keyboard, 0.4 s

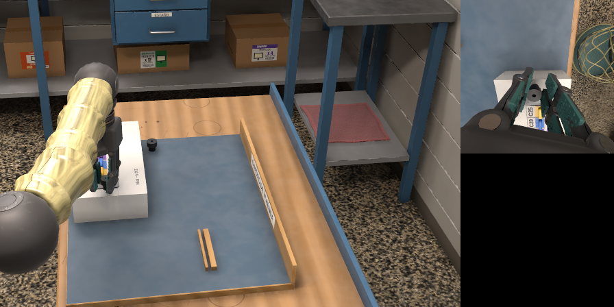R -237 915 1261, 0 100 0, -99 1 14, 24. Camera 1050, 2 55 83, 100 -4 0

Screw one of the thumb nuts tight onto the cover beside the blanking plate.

> f4 x8
